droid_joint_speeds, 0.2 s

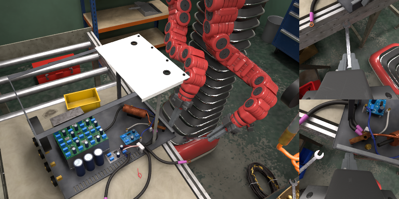R joints -86 11 14 21 0 -35 57, 388 324 45, 44 14 -89, 29 -96 0, 0. L joints 77 3 27 27 96 -34 -76, 263 456 24, 54 -24 -80, -41 -91 -1, 9. Torso joints 678. Camera 857 863 916, -37 -59 -72, -87 48 6

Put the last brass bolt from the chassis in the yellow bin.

[0.02, 0.00, 0.00, 0.00, 0.01, 0.00, -0.01, 0.94, 0.00, 0.00, 0.00, 0.00, 0.00, 0.00, 0.01, 1.00, 0.000]
